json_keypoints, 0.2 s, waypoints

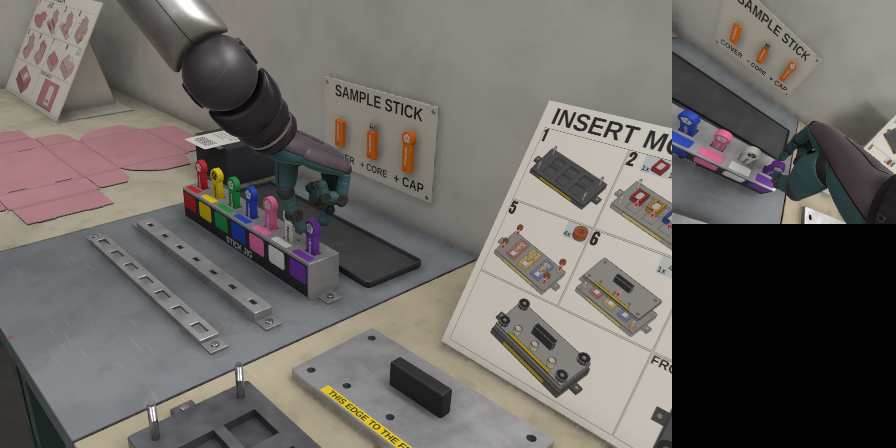R 603 -130 101, 4 0 -100, 100 -7 4, 9, tips 15 30 124, 16 64 125, 7 44 71, -10 41 63, -22 40 56. Base. Camera 145 -735 447, 58 70 -42, 78 -63 1
{"arm": {"points": [598.5, -129.9, 221.1, 589.1, -129.1, 100.6, 617.7, -131.2, 101.8], "thumb": [15.0, 29.9, 124.1], "index": [15.5, 63.5, 125.4], "middle": [6.5, 43.8, 70.9], "ring": [-10.0, 40.7, 62.7], "little": [-21.7, 39.9, 56.4]}, "base": [0.0, 0.0, 0.000]}

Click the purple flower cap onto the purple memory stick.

{"arm": {"points": [547.6, -136.4, 269.4, 529.0, -135.3, 148.4, 577.2, -138.7, 150.6], "thumb": [15.0, 11.9, 124.2], "index": [15.4, 81.5, 125.5], "middle": [6.6, 43.6, 73.5], "ring": [-10.0, 40.7, 65.3], "little": [-21.7, 39.9, 59.1]}, "base": [-0.2, -0.6, 0.000]}
